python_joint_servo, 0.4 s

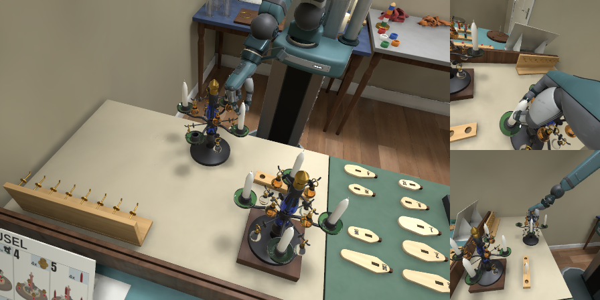R joints 6 18 117 6 33, 609 -29 246, 15 31 -94, 85 -53 -5, 6, tips 15 31 124, 16 59 126, 7 45 63. Torso joints 651. Base. Camera 1245 190 785, -63 -26 -73, -45 89 8
arm.servo_j([0.110, 0.315, 2.042, 0.103, 0.575])
arm.gripper.move(0.006)
arm.move_thumb(0.015, 0.031, 0.124)
arm.move_index(0.016, 0.059, 0.126)
arm.move_middle(0.007, 0.045, 0.063)
torso.move(0.651)
base.move(0.000, 0.000, 0.000)

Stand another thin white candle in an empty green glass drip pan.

arm.servo_j([0.111, 0.330, 2.050, 0.080, 0.574])
arm.gripper.move(0.000)
arm.move_thumb(0.016, 0.042, 0.121)
arm.move_index(0.018, 0.049, 0.122)
